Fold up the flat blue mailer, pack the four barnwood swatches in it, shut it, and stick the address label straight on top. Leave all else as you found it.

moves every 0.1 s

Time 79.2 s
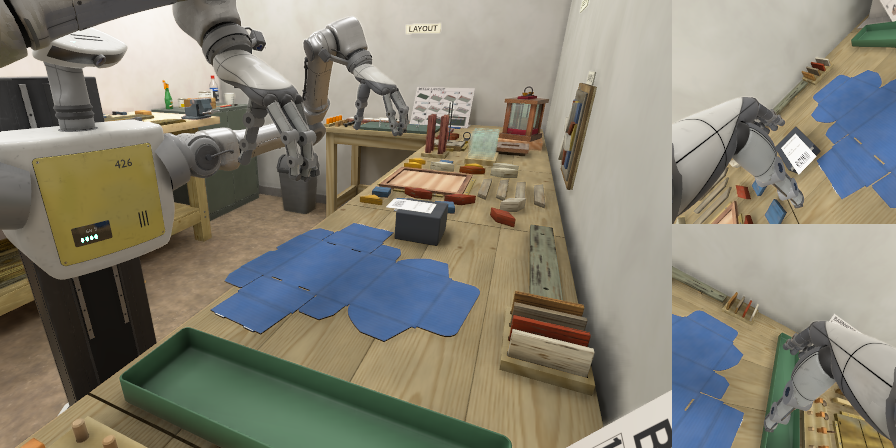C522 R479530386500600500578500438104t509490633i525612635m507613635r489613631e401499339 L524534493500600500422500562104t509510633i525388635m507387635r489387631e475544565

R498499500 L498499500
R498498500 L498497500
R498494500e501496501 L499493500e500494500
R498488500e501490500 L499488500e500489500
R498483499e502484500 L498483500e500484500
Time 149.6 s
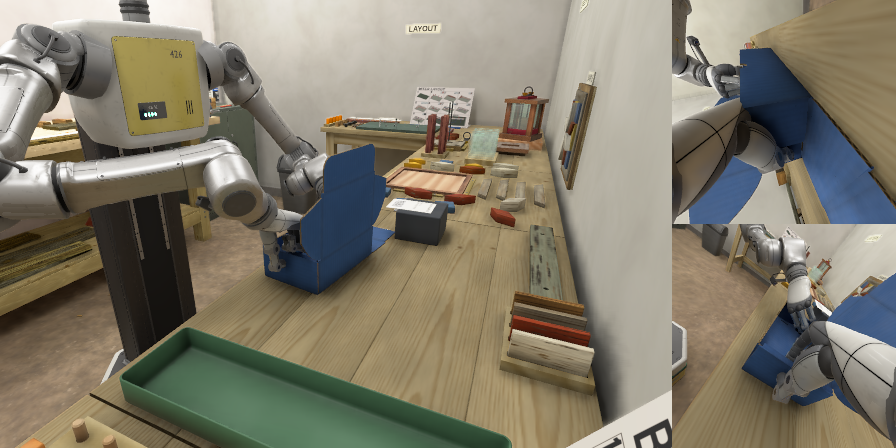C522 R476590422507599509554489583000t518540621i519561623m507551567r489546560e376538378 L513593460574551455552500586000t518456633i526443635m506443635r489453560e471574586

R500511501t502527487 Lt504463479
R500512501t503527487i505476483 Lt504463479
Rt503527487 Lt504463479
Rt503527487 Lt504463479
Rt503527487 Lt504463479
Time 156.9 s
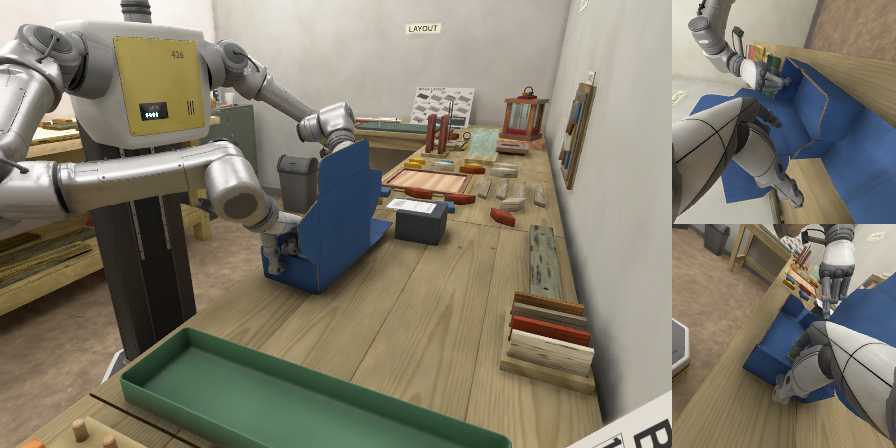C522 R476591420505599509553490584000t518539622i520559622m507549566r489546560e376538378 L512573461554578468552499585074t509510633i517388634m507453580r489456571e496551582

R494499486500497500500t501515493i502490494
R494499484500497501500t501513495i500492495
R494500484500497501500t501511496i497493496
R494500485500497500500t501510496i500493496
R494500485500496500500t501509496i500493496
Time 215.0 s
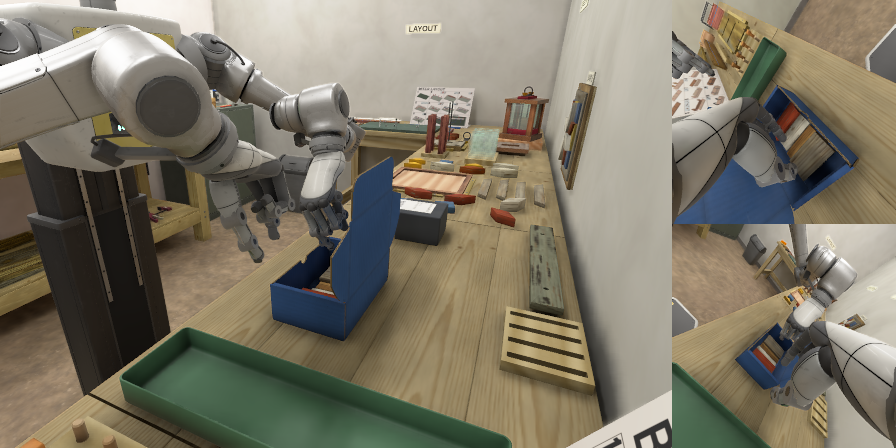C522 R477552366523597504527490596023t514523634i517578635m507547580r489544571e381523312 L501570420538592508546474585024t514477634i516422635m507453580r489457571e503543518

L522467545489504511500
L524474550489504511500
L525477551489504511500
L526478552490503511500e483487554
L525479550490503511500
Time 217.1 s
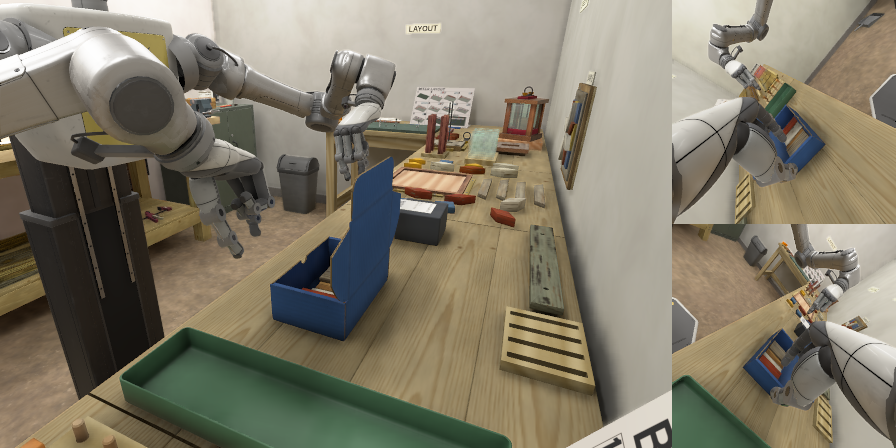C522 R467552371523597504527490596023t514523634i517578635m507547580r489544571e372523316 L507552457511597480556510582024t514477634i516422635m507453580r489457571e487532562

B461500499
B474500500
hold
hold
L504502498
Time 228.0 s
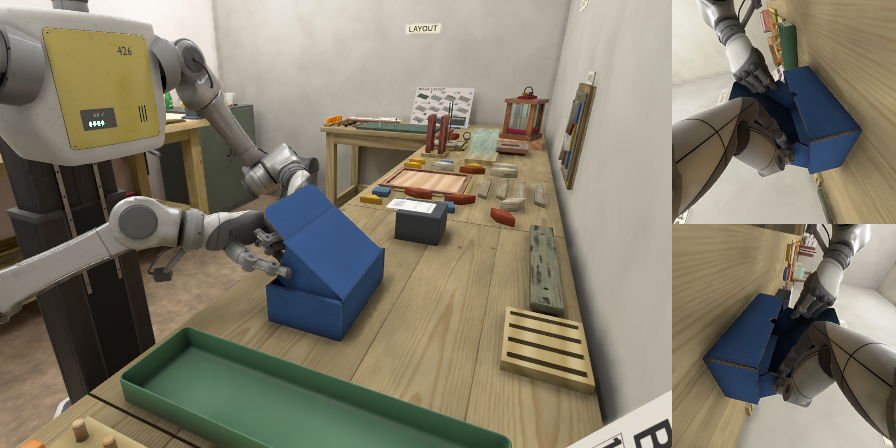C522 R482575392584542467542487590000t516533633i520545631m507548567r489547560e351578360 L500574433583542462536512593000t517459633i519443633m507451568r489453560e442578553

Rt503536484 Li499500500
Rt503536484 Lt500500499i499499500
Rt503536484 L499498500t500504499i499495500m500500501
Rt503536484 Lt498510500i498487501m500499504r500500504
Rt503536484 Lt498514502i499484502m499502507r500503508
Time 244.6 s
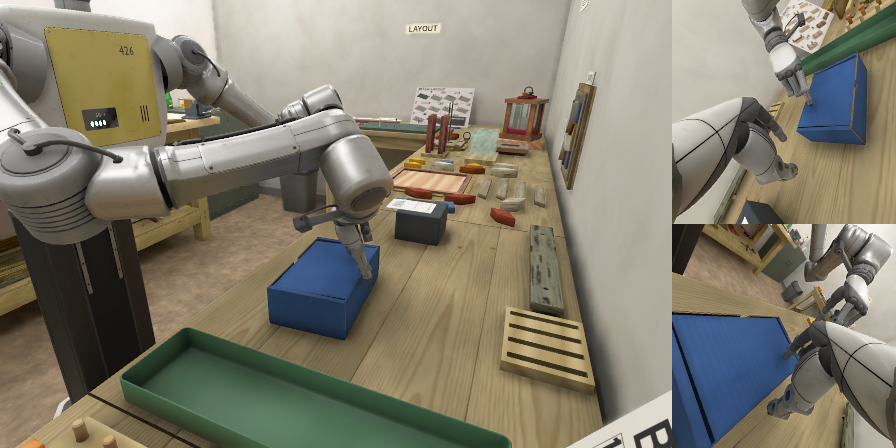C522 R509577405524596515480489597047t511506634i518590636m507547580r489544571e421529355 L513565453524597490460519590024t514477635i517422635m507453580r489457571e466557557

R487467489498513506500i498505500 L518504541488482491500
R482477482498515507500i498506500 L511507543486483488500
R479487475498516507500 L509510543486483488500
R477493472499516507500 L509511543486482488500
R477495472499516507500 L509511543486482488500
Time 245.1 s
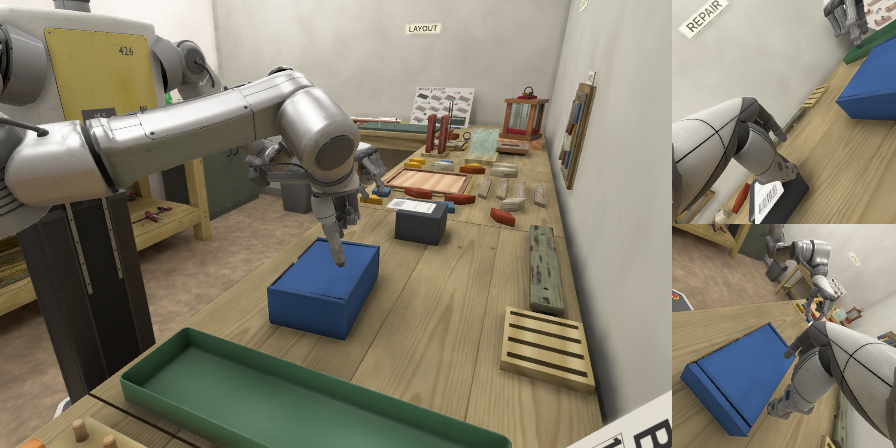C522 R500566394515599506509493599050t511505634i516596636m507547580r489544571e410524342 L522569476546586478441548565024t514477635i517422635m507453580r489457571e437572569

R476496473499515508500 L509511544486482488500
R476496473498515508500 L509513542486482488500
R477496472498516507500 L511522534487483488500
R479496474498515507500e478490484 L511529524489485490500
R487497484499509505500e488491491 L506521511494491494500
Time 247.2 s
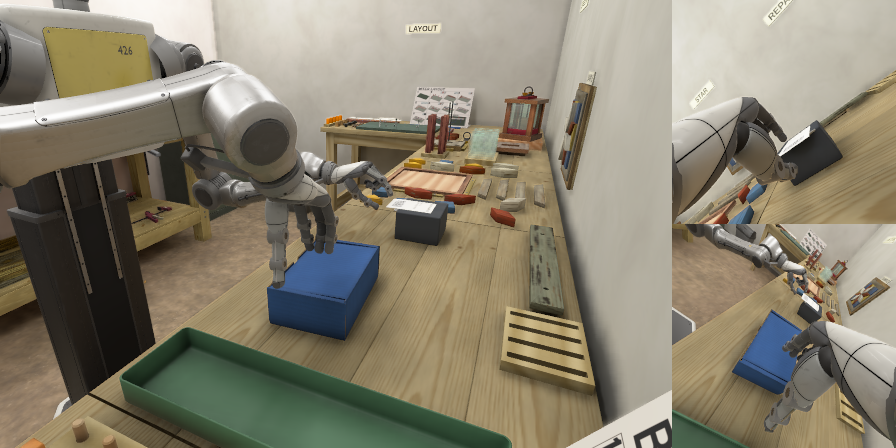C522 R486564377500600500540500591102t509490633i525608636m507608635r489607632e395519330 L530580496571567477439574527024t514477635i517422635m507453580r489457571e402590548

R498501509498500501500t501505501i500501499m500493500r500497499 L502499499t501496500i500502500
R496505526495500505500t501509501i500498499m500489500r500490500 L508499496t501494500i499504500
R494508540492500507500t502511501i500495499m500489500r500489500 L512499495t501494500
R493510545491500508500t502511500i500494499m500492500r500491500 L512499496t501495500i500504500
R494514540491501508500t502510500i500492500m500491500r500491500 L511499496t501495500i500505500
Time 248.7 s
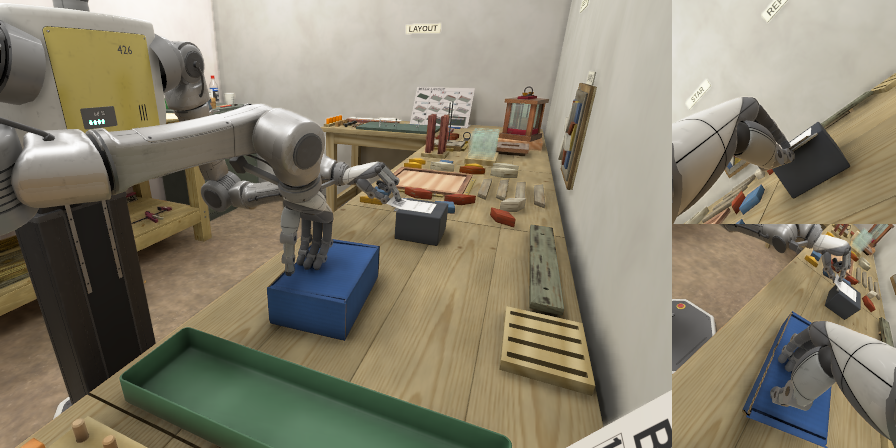C522 R483579402484597483539522589034t514525633i524579634m506573634r489575631e410525342 L538580494571566477439575527000t517457635i517439636m507453580r489457571e411590544

Rt500510498 Lt500496498i501506498m500500499r500500499
Rt500506499i500494501 Lt501490496i502511496m500500496r500500497
Rt499503500m500500501 Lt501487495i502513495
Rt499502500i499496501 Lt500489496m500500497r500500497
R495510490t498491502i500499501m500505502 Lt500490497m500500497r500500497
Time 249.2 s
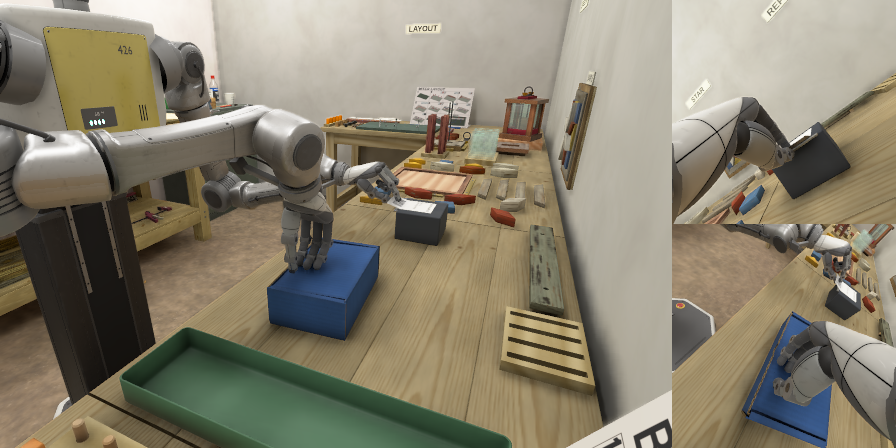C522 R483579402485597483539522589020t516536632i525574634m506570633r489574630e409525342 L538580493571566477439575527000t518455634i517440636m507453576r489457569e411590544

R495498490m500506502 Lt500491497m500500497r500500497
R497486491i500502502m500507503 Lt500491496m500500497r500500497
R501477492 Lt500490496i502512495m500500497r500499497
R505475488m500500501 L499499498t500490496m500500497r500499497
R509481480m500498499 L500497498t500490497m500500497r500499497
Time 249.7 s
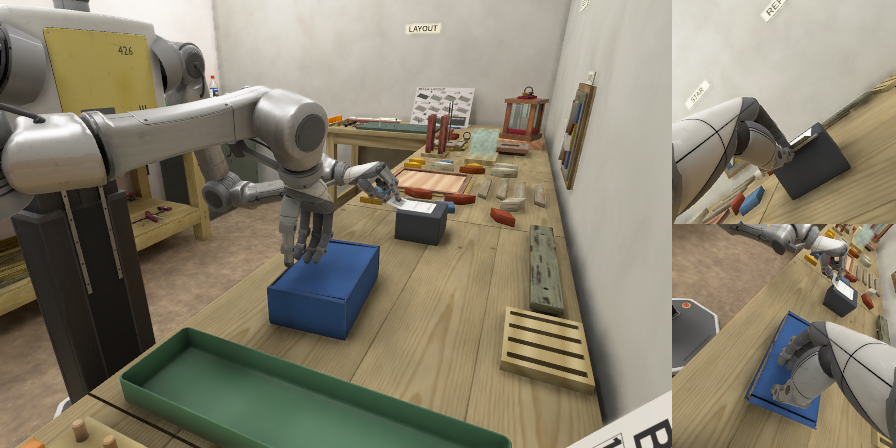C522 R484572397482596480539526589033t515527634i524575636m506577636r489576631e410519340 L538580493571566477439575527000t518455633i518441635m507452572r489456563e411590544

R509487473 L500494497t500490497m500500497
R504491469 L501492497t500490497m500499497r500499498
R497494468 L502490497t500490497
R491497468e487493488 L502488496t500491497r499498499
R490499475 L502485497500500500500t500491497i502511496
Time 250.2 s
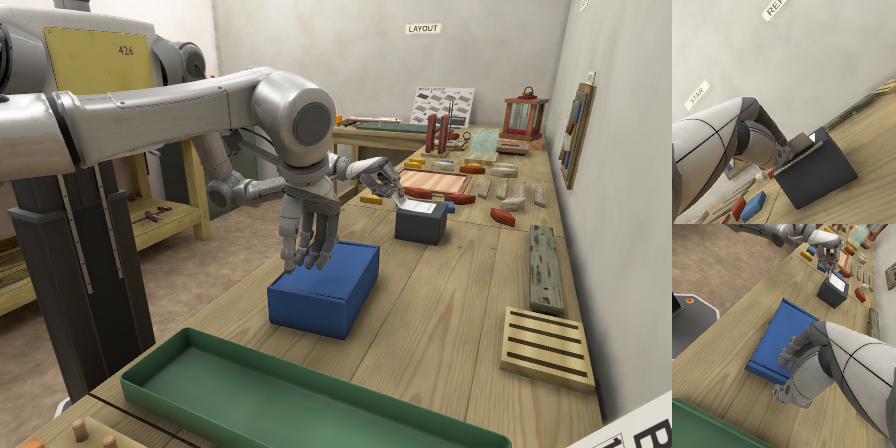C522 R485568381481596480539526589032t515527634i524575636m506575635r489576631e406515336 L540576492571567477439574527000t518454634i518442635m507451568r489454560e414590545

R494499488 L503485497t500491497
L505483496t500491497
L506481496t500491497
L507479496t500491497
R499499500 L507478496t500491497
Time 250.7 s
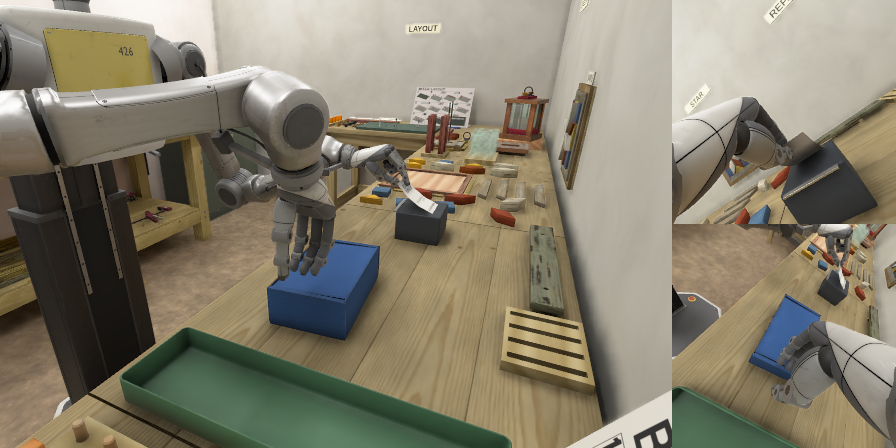C522 R484568378481596480539526588032t515527634i524575636m506575635r489576631e404514334 L543567491571567477438574527000t518453634i518442635m507451568r488453560e422588546

L506474496t500491497
L505464495t500492497
L500461488500503500500t500492496
L490469476500510501500t500492496
L481481467501517502500t500491497
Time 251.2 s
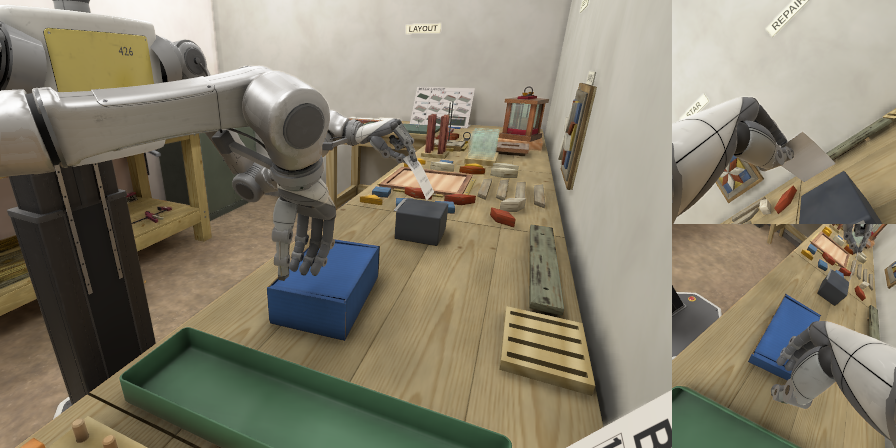C522 R484568378481596480539526588032t515527634i524575636m506575635r489576631e404514334 L544550484569567472440574531000t518454633i518442635m507451568r488453560e435582549

L477490464501521503500t500491497
L475495463501523504500t500491497
L475496462501524504500t500491497
L476497462501524504500t500491497
L476497461500525504500t500491497
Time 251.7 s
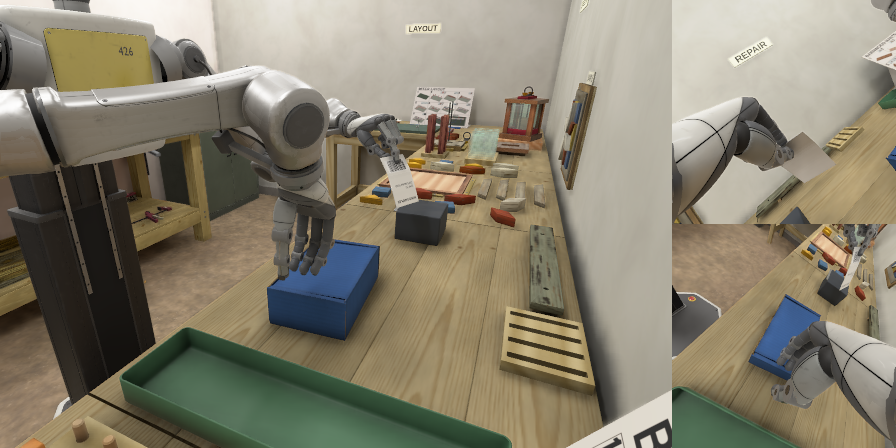C522 R484568378481596480539526588032t515527634i524575636m506575635r489576631e404514334 L531547462548572450453569556000t518454633i518442635m507451568r488453560e448569563

L476498461500525503500t500491497
L475500461501524503500t500491497
L475502461501524502500t500491497
L476504461501523500500t500491497
L476505461502523499500t500491497e539456491
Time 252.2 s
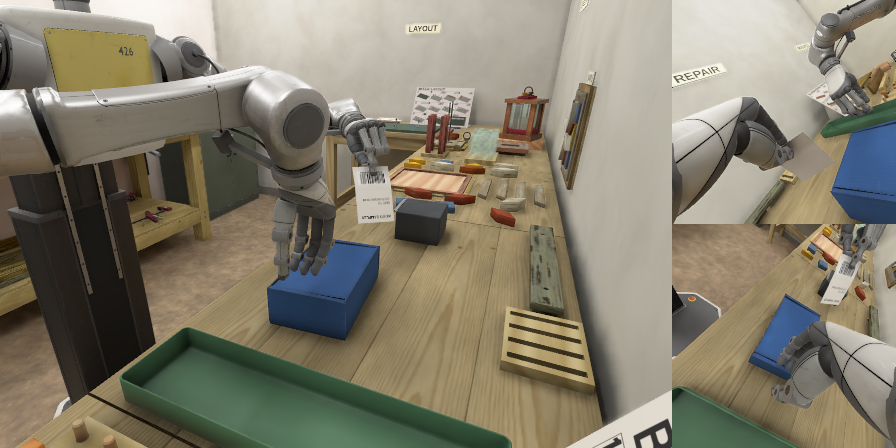C522 R484568378481596480539526588032t515527634i524575636m506575635r489576631e404514334 L517548440520575437480566572000t518454634i518442635m507451568r488453560e466549567

L475506460502523499500t500491497
L476506461502523499500t500491497
L478506461502522499500t500491497e536461467
L477506460502522499500t500491497
L474505458502523499500t500491497
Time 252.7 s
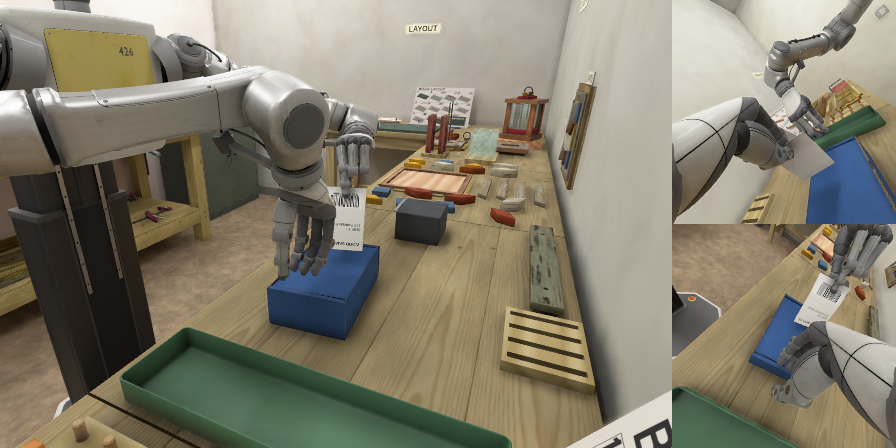C522 R484568378481596480539526588032t515527634i524575636m506575635r489576631e404514334 L505553421498577437510563577000t518454634i518442635m507451568r488453560e485531552

L479502466502519499500t500491497
L488500483t500491497
L496499497500502500500t500491496
Lt500491496
Lt500491497
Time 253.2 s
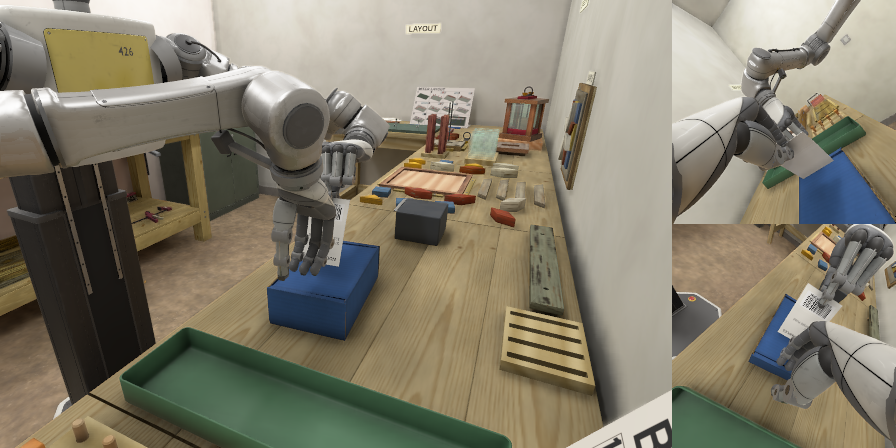C522 R484568378482596480539526588032t515527634i524575636m506575635r489576631e404514334 L498554410485579440527562574000t518454633i518442635m507451568r488453560e487534541

L500502499t500491497
L500508496t500491497
L500512495t500491497i502511496
L500513495t500491497
L500512498t500491497
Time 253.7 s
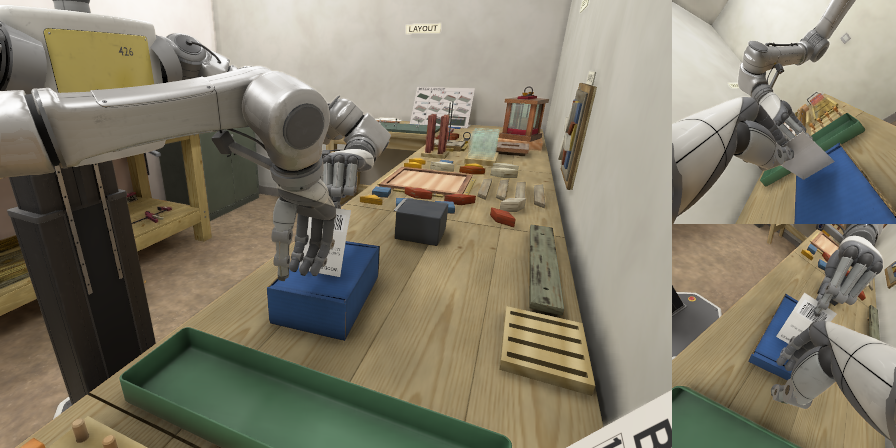C522 R484568378481596480539526588032t515527634i524575636m506575635r489576631e404514334 L498559408485579440527562574000t518454634i518442635m507451568r488453560e486537538

L501512503t500491496
L501511507t500491496
L502510509t500490496
L502510510t500490497
L502510510t500490497e497504503
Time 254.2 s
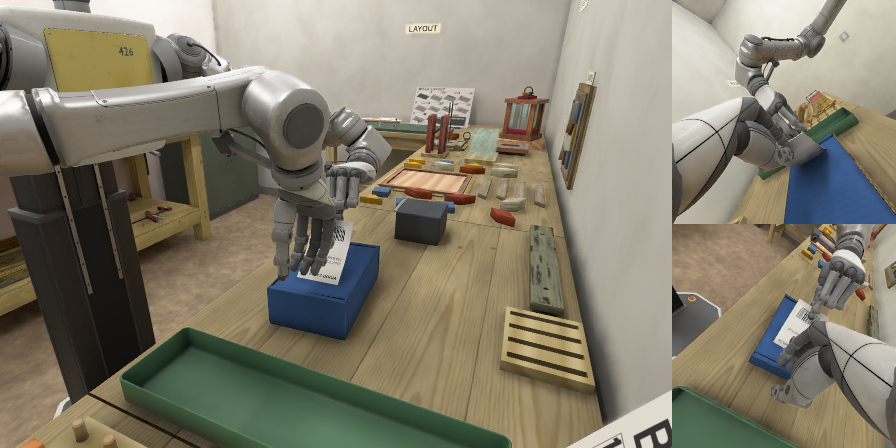C522 R484568378481596480539526588032t515527634i524575636m506575635r489576631e404514334 L500565411486579440527562574000t518455634i518443635m507451568r488453560e483541540

R500501503 L502511509t500490497
R502504508 L502511508t500490496
R503507511 L502512507t500490496
R503508512 L501513507t500490496
R503507513 L501513506t500490497
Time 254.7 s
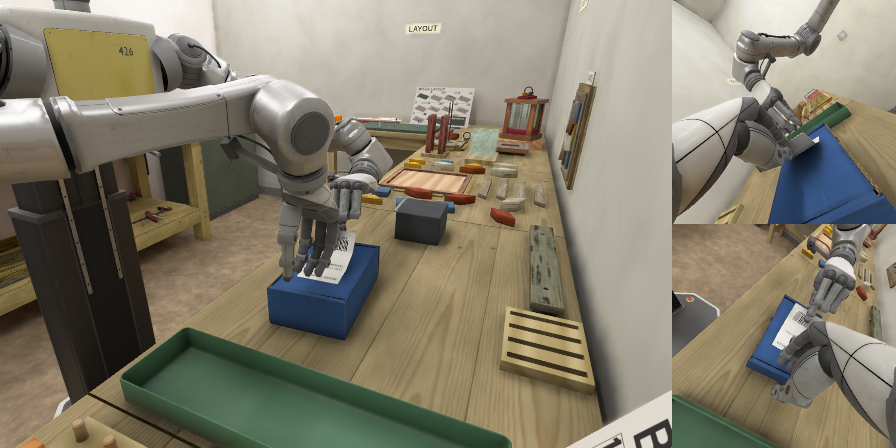C522 R485571382481596480539526588032t515527634i524575636m506575635r489576631e406516336 L501572415485579440527562574000t518454634i518442635m507451568r488453560e481545542

R504507513 L501513505t500490497
R503506510 L500510503t500490497
R501503505 L499505502t500490496
Lt500490496
Lt500490496
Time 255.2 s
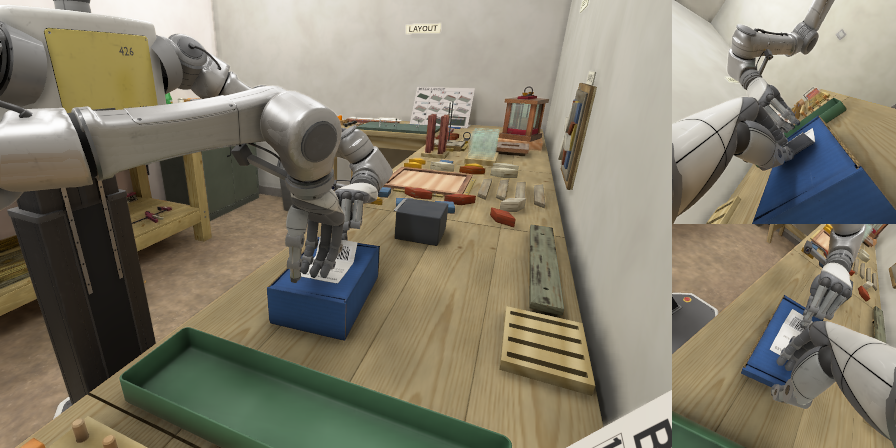C522 R487573386481596480539526588032t515527634i524575636m506575635r489576631e409518339 L502577417485578440527562574000t518454634i518442635m507451568r488453560e479547543

Lt500490496
Lt500490496
Lt500490496
L498498500t500490497
Lt500490497
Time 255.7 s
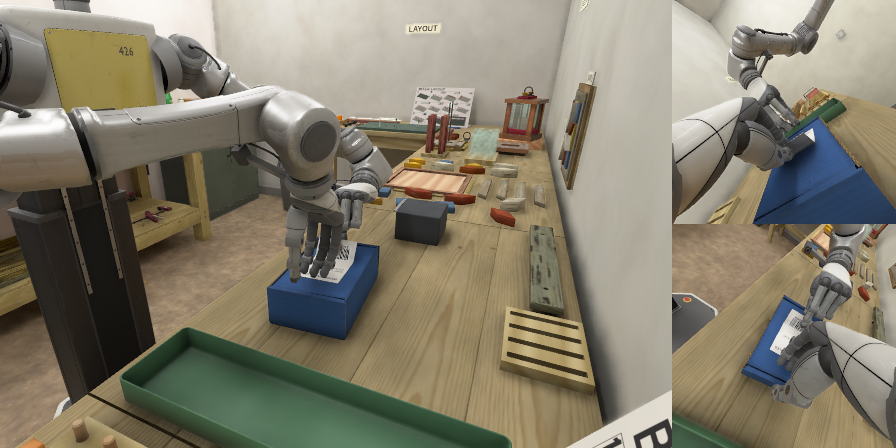C522 R487573386481596480539526588032t515527634i524575636m506575635r489576631e409518339 L502577417485579440527562574000t518454634i518443635m507451568r488453560e479547543

Lt500490497
Lt500490496
Lt500490496
R499499502 Lt500490496
R502500509 Lt500490496
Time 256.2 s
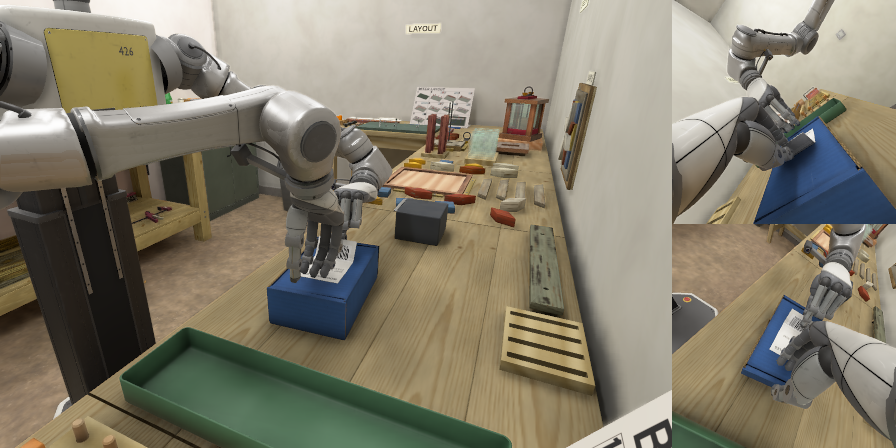C522 R487573386481596480539526588032t515527634i524575636m506575635r489576631e409518339 L502577417486579440527562574000t518454634i518442635m507451568r488453560e479547543

R505502517 Lt500490497
R504508517 Lt500490497
R502512511 Lt501490496
R501512505
R499510501
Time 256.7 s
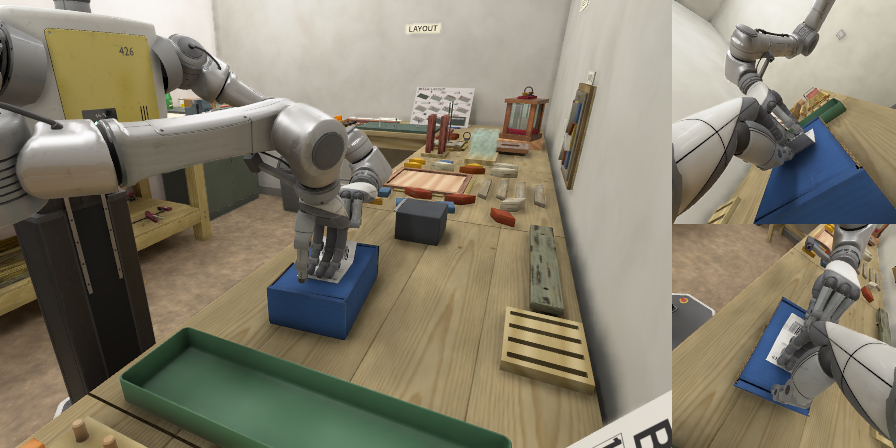C522 R489578393481596480539526588032t515527634i524575636m506575635r489576631e412521343 L502577417485579440527562574000t518454634i518442635m507451568r488453560e479547543

R498506500
hold
Ri501502500
Rm500503501
Ri501503500m500504502 Lt501492498i501508497
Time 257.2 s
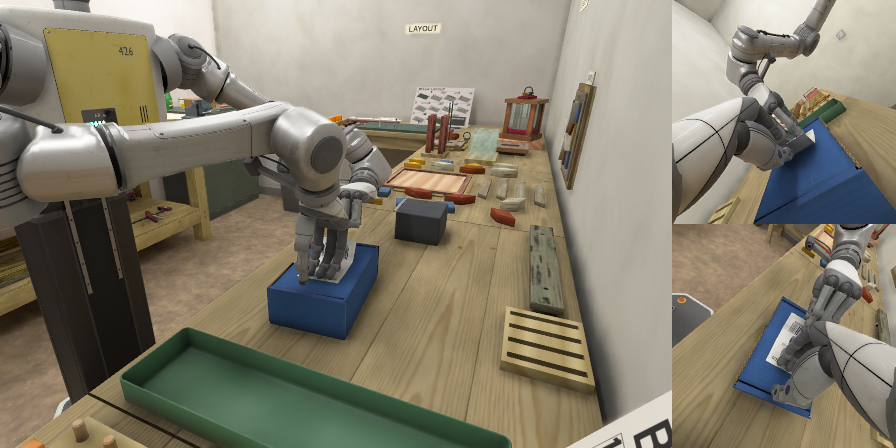C522 R489579393482596480539525589030t515527634i525573635m506572634r489574631e412522343 L501577417485579440527562574000t518454634i518442635m507451568r488453560e479547542

Lt500497499i500503499
Ri501504501m500505503 L499498499t500501500i500499500
Rr500502501 L499497499
Rm500506503 L499497499t500501500i500499500
Ri500504501 L499497499t500501500i500499500
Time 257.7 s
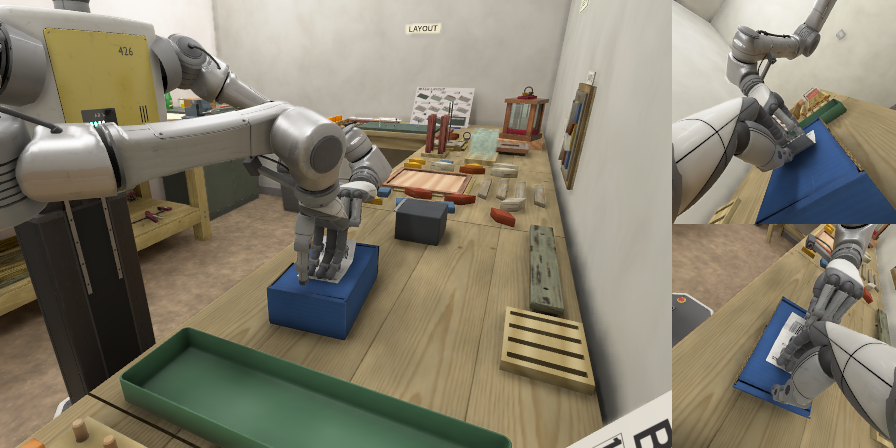C522 R489578393482596480539525589030t515527634i525574635m506573634r489575631e412522343 L501576417486579440527562574000t518456634i518441635m507451568r488453560e479547542

Rm500507503 L499496500t500503500i500497500
Ri500504501 L500495500t499509500i499493500m500500502r500501503
Rm500508503r499502501 L500495500t498514500i499490500m500500504r500501505
Ri500504501 L500495499t497519499i498488500m500501504r500501506
Ri500504501 L500496500t497518499i499491500m500501508r501501506
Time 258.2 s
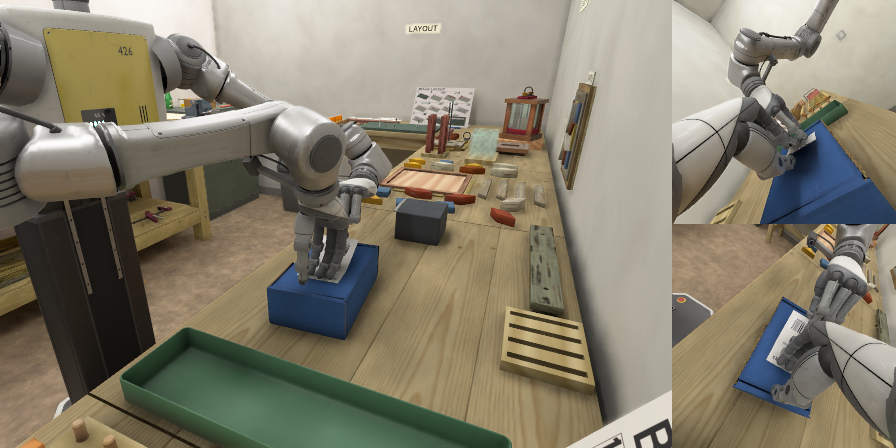C522 R489578393483597481539525589031t515527634i525575635m506574635r488575632e412522343 L501574416485579440527562574011t516468634i517431635m507452571r488454565e480546542

Rm501508503r500502500 L500496501t498515499m500500505r501501505
Lt500502501m500499504r501502504
Lt501495501i500499500m500500502
Rm501509503 Lt501493501m500500502
Lm500500502r500500501
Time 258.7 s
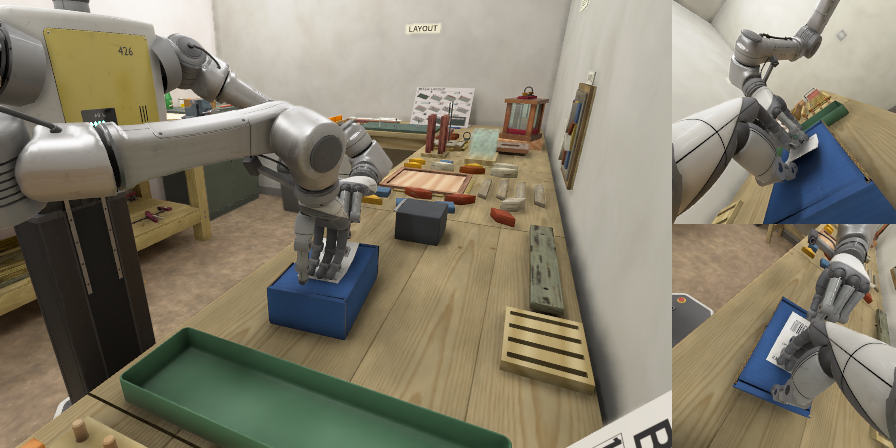C522 R489578393482596480539525589031t515527634i525575636m506574635r488576631e412522343 L501573417486579440527562574021t514476634i517425635m507452578r490457571e480546543

Lm500500502
Rm501510504
Rr501501500 L500500499
hold
Rr501500500
Ri500503500r500499500
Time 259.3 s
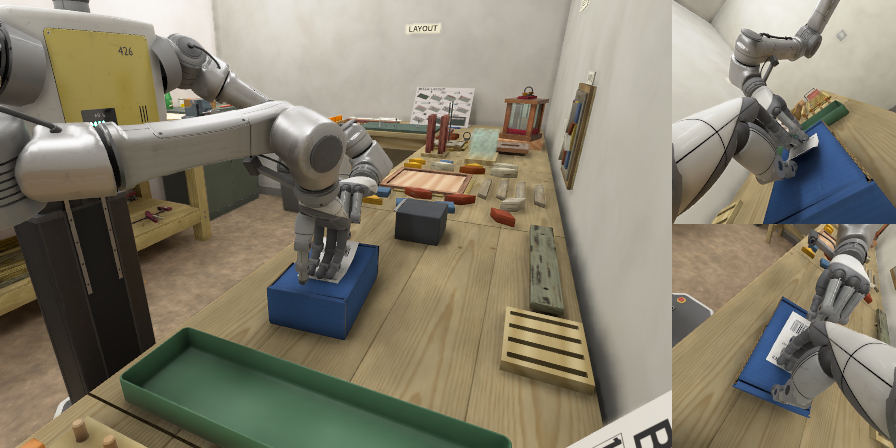C522 R489578393482596480539525589032t515527634i525575636m507574635r489577631e412522343 L502573416486579440527562574019t515474634i517425635m507453580r490456571e480546543

Rm500511503
R498505500m500511503 L500499503
R499505501m500512504 L502499509e500497505
R499505502 L504500514
R500505503 L505500517
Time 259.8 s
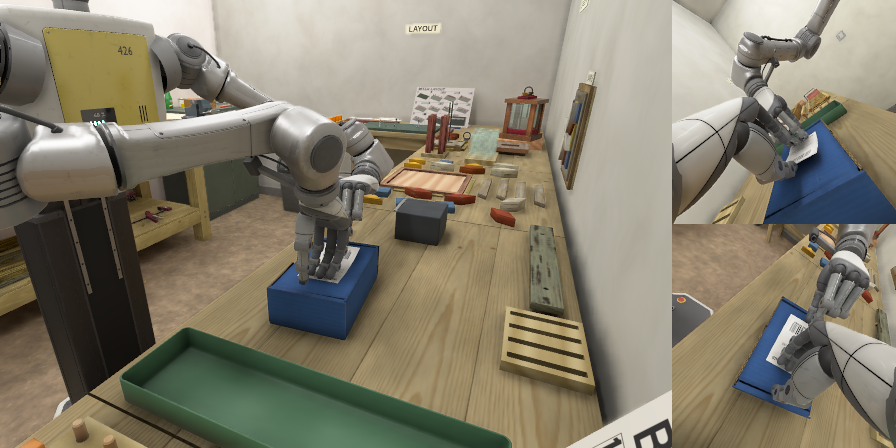C522 R489578393482596480539525589031t515527634i525575635m506573635r489575631e412522343 L503573421486579440527562574019t515474634i517425635m507453580r490456571e480545545

R501504505r499500500 L506490517
R502504509m500515504 L505470516500499500500
R503504513i500503501 L504458521501498501500e506475521
R503504514m501516504 L504459531e502474528
R503504514 L505466540500498502500e496478532
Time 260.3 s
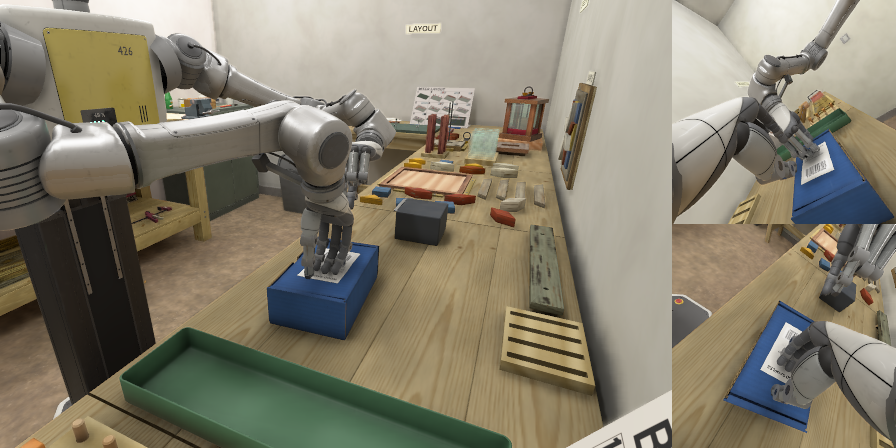C522 R492578398482596480539526588031t515527634i524574635m506573635r488575631e415522345 L506557434487579440524561575019t515474634i517425635m507453580r490456571e480536557

R503504515m501516504 L505470544500498502500e491481534
R503504515i501504501m501517505 L505473546500498502500e488483533
R503504514 L505474546500498501500e487483531
R503504514r501500500 L505474545500499501500e486482530
R503505514m500518504 L506474545500499502500
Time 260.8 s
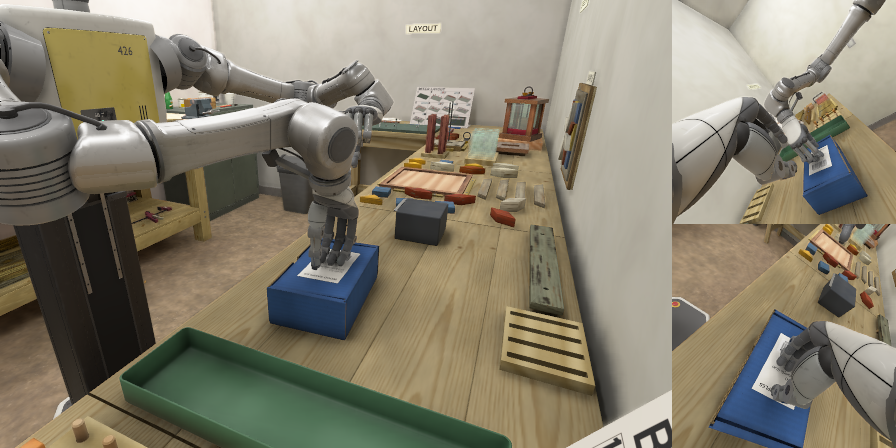C522 R494578405482596480539526588030t515527634i525573635m507573635r489575631e419522350 L509542459488579440520562576019t515474634i517425635m507453580r490456571e473524576

R503505514i500506501 L506474546501498502500
R503505514m500519505 L506474546501498502500
R503504514 L504479537500499502500
R503505514m501518505 L502489519
R503505513
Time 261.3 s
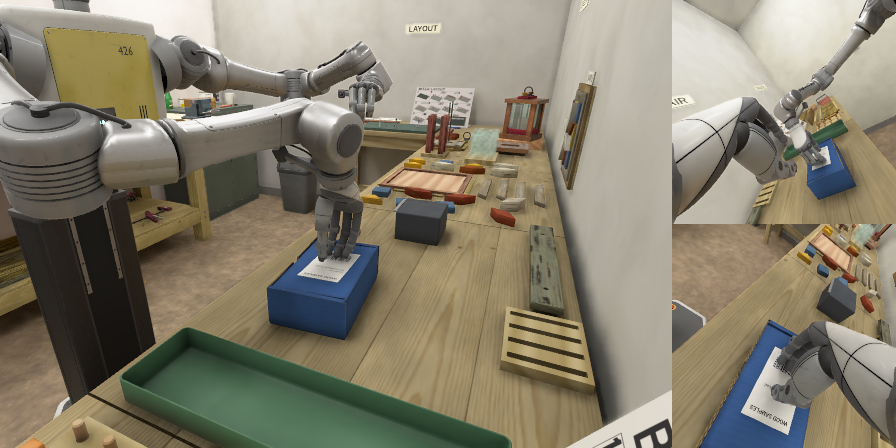C522 R497578413482596480539526588033t515527634i525577636m506574635r489575631e423523354 L511532477487579440516562577019t515474634i517425635m507453580r490456571e465516588

R503505512i501502500m501518504
R502505511
hold
Ri500501501
Rm501519505
Rm501519504
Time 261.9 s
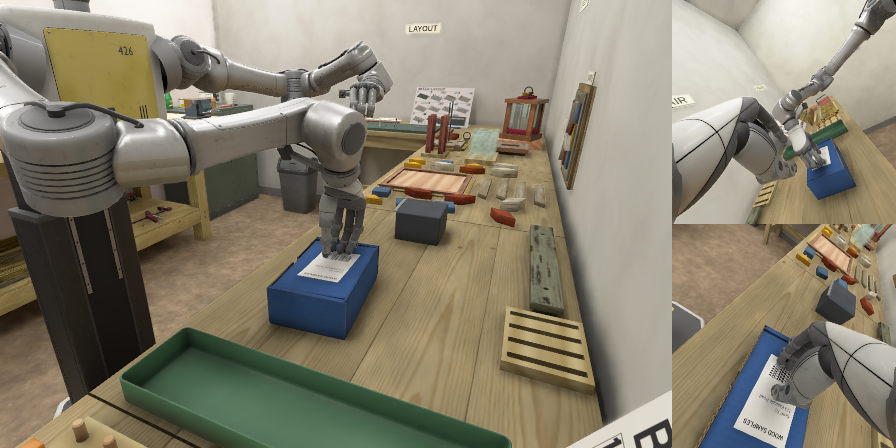C522 R498578416482596480539525588033t515527634i525576636m507575635r489575631e425523357 L511532476487579440516562577019t515474634i517425635m507453580r490456571e466516588

Ri500501500
hold
R496495497500499500500i500500499
R493475490502500499500e495486487
R488461479503501498500i500499500
R482460467503501497500i500499500m499491498
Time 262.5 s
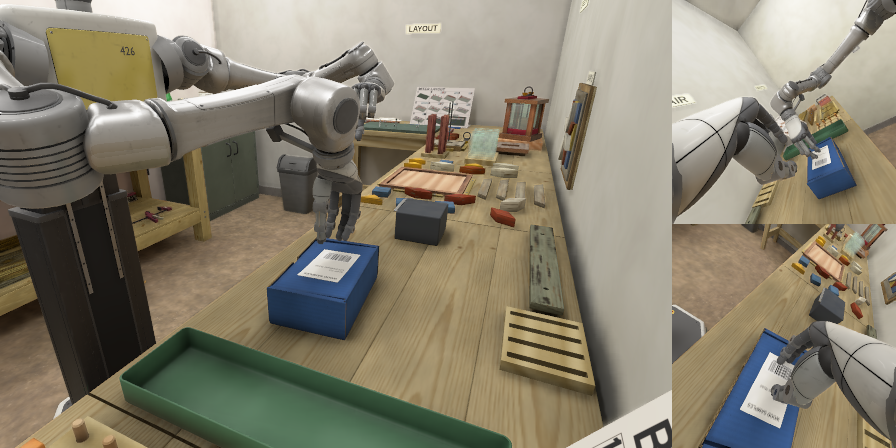C522 R495567410485597483540522589041t515527634i525576636m507593639r489575631e422518351 L512532477487579440516562577019t515474634i517425635m507453580r490456571e466516588

R476467458503501497500m499485497
R475472454504501498500m499485497
R475475454504501498500m500492498
R475476454503500497500
R475476454503500498500
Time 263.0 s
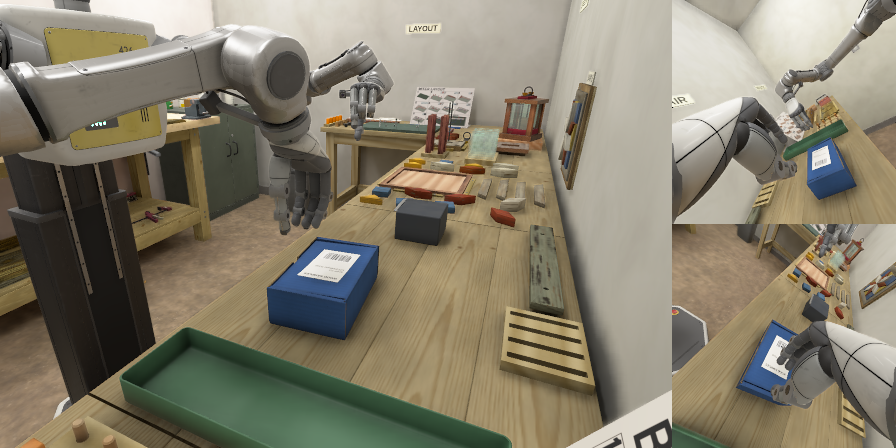C522 R482553386491599489542513590033t515526634i525575635m507576635r489575631e402512333 L511532476487579440516562577019t515474634i517425635m507453580r490456571e466516588

R474476453503501498500
R474476453503501497500
R474476453503501497500e464485482
R475476453503501498500e465484485 Le502497499
R475476454503501498500e468485488
